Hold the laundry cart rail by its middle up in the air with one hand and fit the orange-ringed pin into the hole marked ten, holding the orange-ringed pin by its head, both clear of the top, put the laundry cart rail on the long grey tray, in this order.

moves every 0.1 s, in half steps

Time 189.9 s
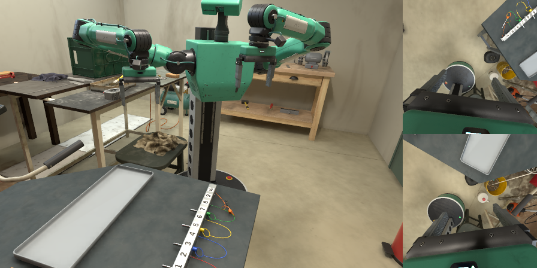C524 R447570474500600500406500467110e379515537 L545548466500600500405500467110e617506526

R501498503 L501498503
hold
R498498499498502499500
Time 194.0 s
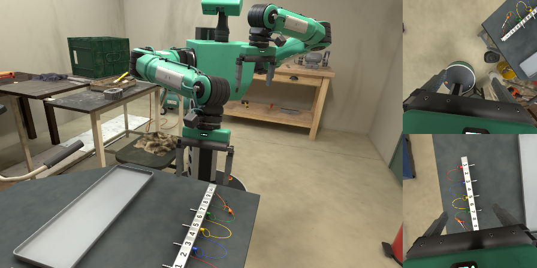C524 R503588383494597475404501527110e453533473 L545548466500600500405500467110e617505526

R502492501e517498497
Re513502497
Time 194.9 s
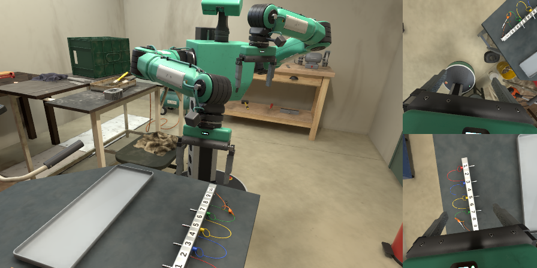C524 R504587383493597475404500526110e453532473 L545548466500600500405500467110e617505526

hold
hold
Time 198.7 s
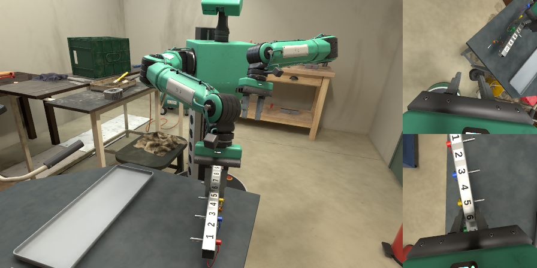C524 R513596379498597474400500509025e461539472 L544575453490593464406479472042e626518525

R550422493500478500500e565478499 L499562470477500506500e512540495
R546430493498478499500e559480502 L498560472476500508500
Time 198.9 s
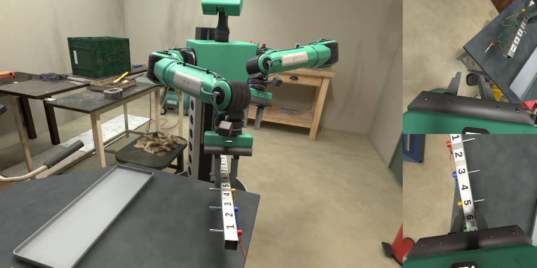C524 R519588378500597475400500500025e467536472 L543583449488589456407474474042e628522524

R541440498497478501500e554482504 L498558472476498508500
R538450503497478501500 L498550472477498506500
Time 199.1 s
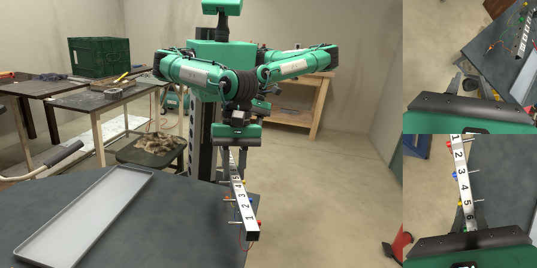C524 R523582378502597474400500491025e472533472 L543589445486584448408469476042e629526524

R539462506498478499500 L499542470475500506500
R542474510498478499500 L501534467475500506500
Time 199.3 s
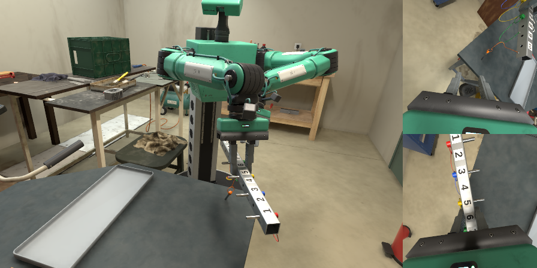C524 R527579378505597474402500482025e476532472 L543594442484579441409465479042e629530523

R547482512497478501500 L502526461477500506500
R553488515499476502500 L502520454476500508500
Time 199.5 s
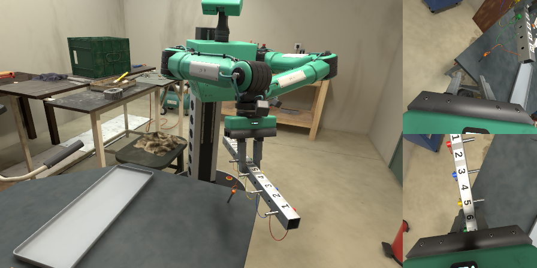C524 R533578379506596475404500474025e479532473 L543597437482573434410461482042e629534523

R557492519500476500500 L505518449474500507500
R556496518498478499500 L505518445475500506500e492548494
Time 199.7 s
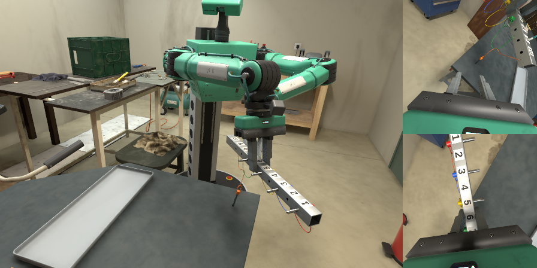C524 R539578381509597476406500465025e484532473 L543599431480566427411458486042e630539523

R549496518498480499500 L503518444477500506500e487546491
R540494518500482500500 L502516445479500507500e484552492
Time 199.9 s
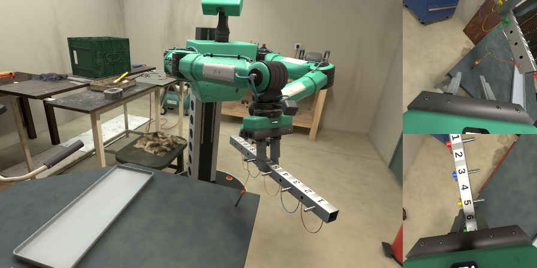C524 R544578382511597476409500457025e487533474 L543601424479559422412454490042e628544522

R531494515500486500500e545504509 L505516449479500506500e483550494
R519494512498490499500e530500503 L503512457485500504500
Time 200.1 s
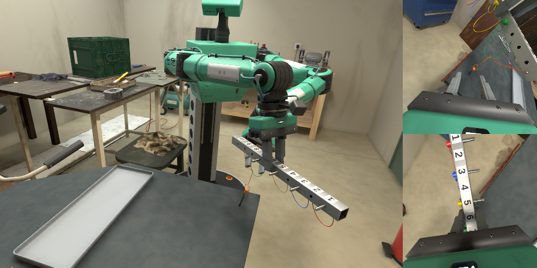C524 R547578383512597477411500454025e491533475 L544603420478555419412453492042e627549521

R509494509e521502502 L502508468492500503500
Re519504503 L501506480
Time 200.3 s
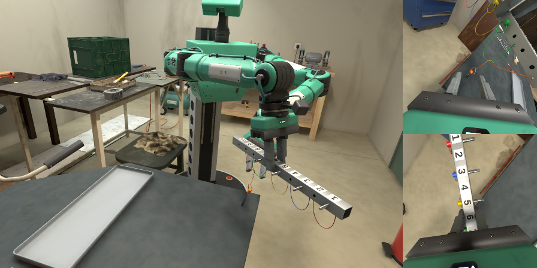C524 R548578383512597477412500452025e491533475 L544605416477552418413452494042e625552521

L502502487
R498494508
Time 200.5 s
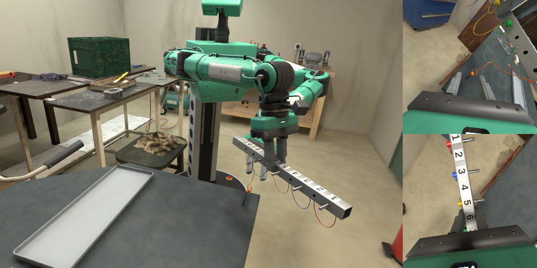C524 R548578383512597477412500452025e491533475 L544605414477552418413451494042e624552520

hold
hold
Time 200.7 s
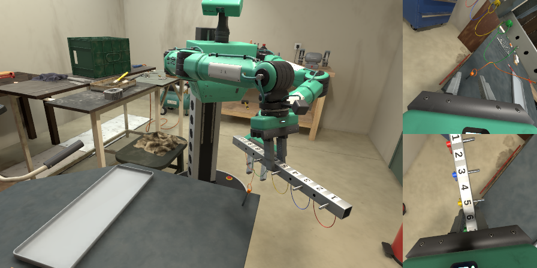C524 R548578383512597477412500452025e491532475 L544605414477552418413451494042e624552520

hold
hold
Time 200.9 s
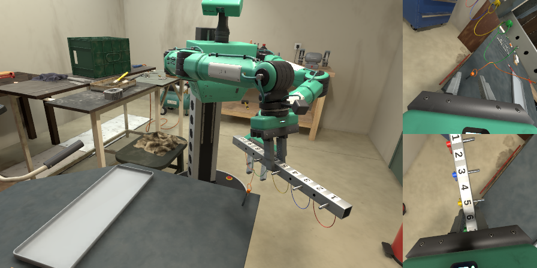C524 R548578383512597477412500452025e491532475 L544605414477552418413451494042e624552520

hold
L500496504
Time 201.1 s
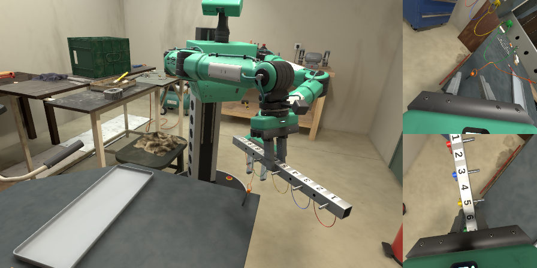C524 R548578383512597477412500452025e491532475 L544605414477552418413451494042e624552520

R498494508 L501494507
hold
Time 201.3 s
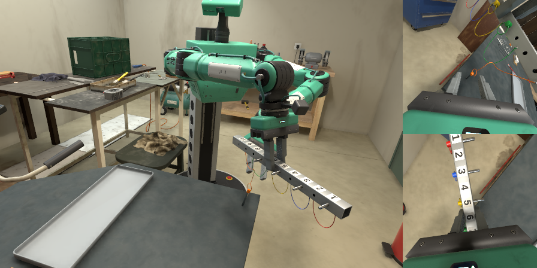C524 R548578383512597477412500452025e491532475 L544605414477552417413451494042e624552520

R498494508
hold
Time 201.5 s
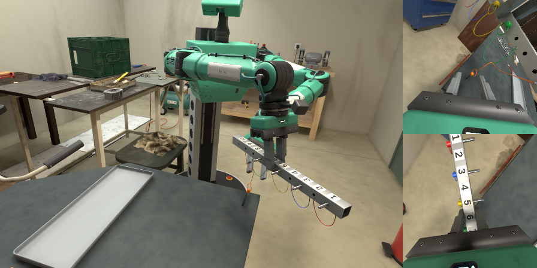C524 R548578383512597477412500452025e490532475 L544605414477552417413451494042e624552520

hold
hold
